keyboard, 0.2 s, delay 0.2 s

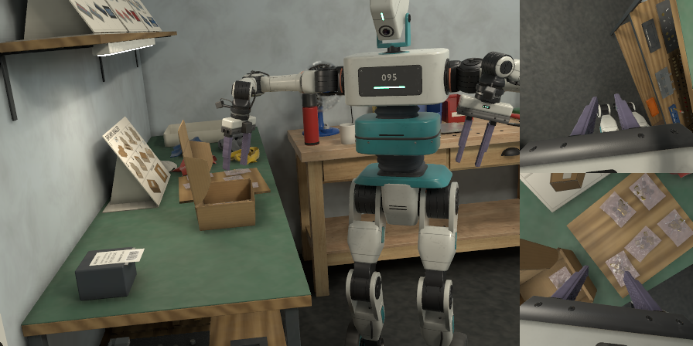R -125 455 1867, -19 98 7, 60 6 80, 84. L 534 397 1458, -25 97 7, -93 -26 25, 40. Base. Camera 568, -2 26 97, 100 8 0

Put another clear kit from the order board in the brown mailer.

R> a8 f8 w51 k3 e13 l4 x1
